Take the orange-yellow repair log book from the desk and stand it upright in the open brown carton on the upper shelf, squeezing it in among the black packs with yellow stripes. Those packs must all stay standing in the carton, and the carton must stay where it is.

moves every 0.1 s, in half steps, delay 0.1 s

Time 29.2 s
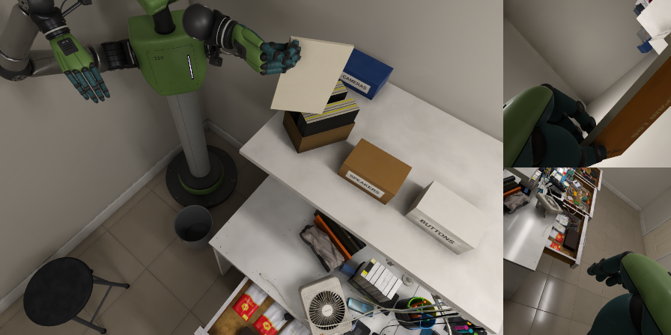C561 R393664405500600500563500422096t515488623i521606624m504606625r487607622l472604602e318674432 L529615383598498522478491597002t520467626i523448622m503452620r489455614l461377585e497665454

L570510538503470499500
L559510533503476499500
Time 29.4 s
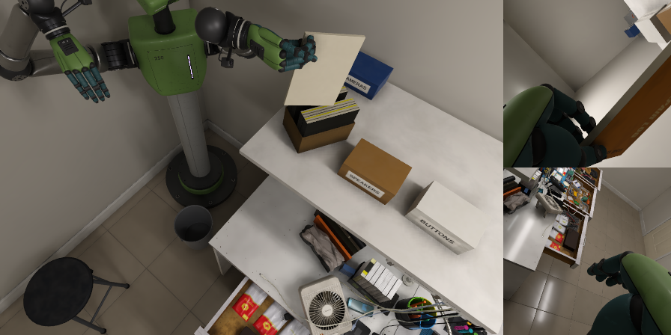C561 R393664405500600500563500422096t515488623i521606624m504606625r487607622l472604602e318674432 L535615387595497531469491595002t520467626i523448622m503452620r489455614l461377585e500666454

L548508527503482499500
L532504518503486499500
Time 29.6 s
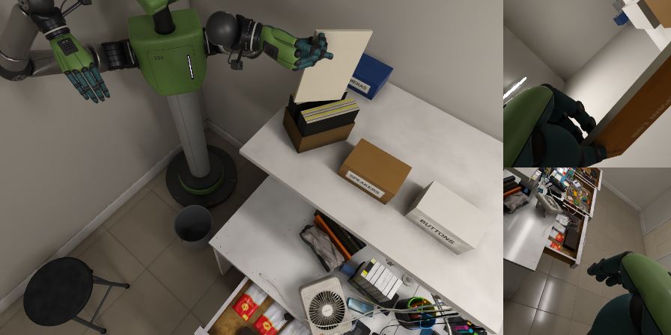C561 R393664405500600500563500422096t515488623i521606624m504606625r487607622l472604602e318674432 L543616392591497541459490591002t520467626i523448622m503452620r489455614l461377585e502666455

L518502510502492501500
L507500504500496500500
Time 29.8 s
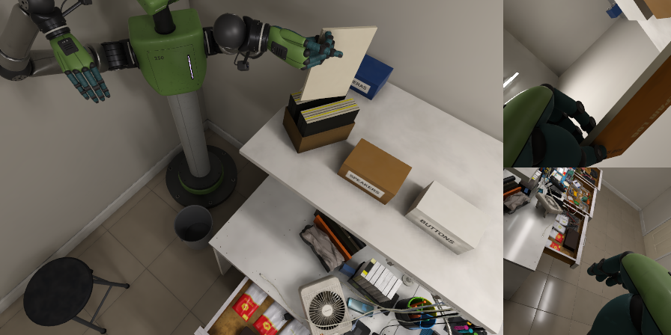C561 R393664405500600500563500422096t515488623i521606624m504606625r487607622l472604602e318674432 L546617394589496545455489588002t520467626i523448622m503452620r489455614l461377585e504667455

hold
hold
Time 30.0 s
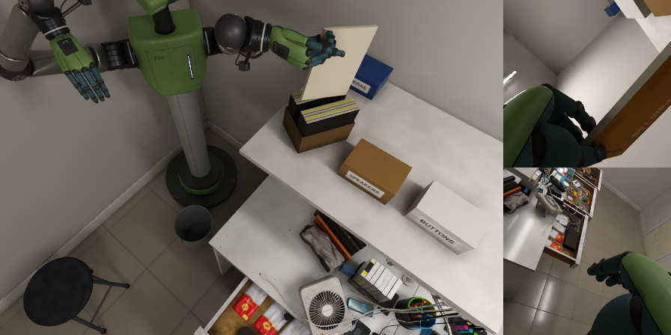C561 R393664405500600500563500422096t515488623i521606624m504606625r487607622l472604602e318674432 L546617394589496546454489588002t520467626i523448622m503452620r489455614l461377585e504667455

hold
hold
L502504501503500499500
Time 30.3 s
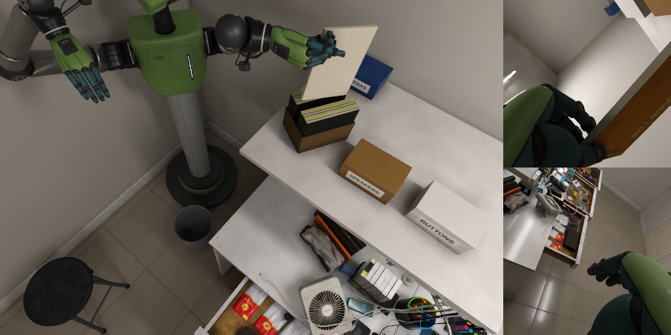C561 R393664405500600500563500422096t515488623i521606624m504606625r487607622l472604602e318674432 L546617394589496546454489588002t520467626i523448622m503452620r489455614l461377585e504667455

L502508501503498497500
L504512501
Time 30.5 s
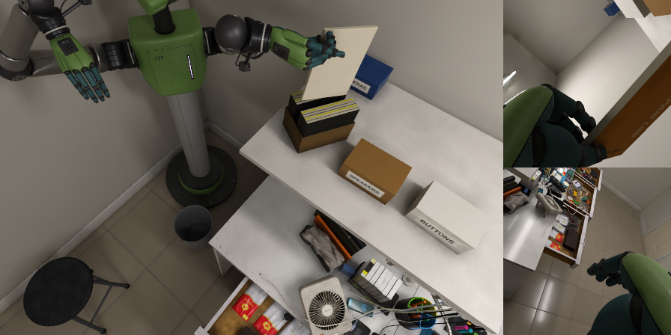C561 R393664405500600500563500422096t515488623i521606624m504606625r487607622l472604602e318674432 L547618394589496546454488588002t520467626i523448622m503452620r489455614l461377585e504667455

L504510501503498499500
L504510501503498499500
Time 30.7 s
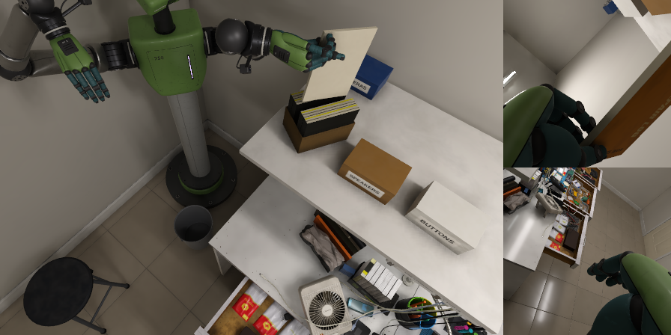C561 R393664405500600500563500422096t515488623i521606624m504606625r487607622l472604602e318674432 L547619394588495547453488587002t520467626i523448622m503452620r489455614l461377585e506668455

L503510499
L503512499
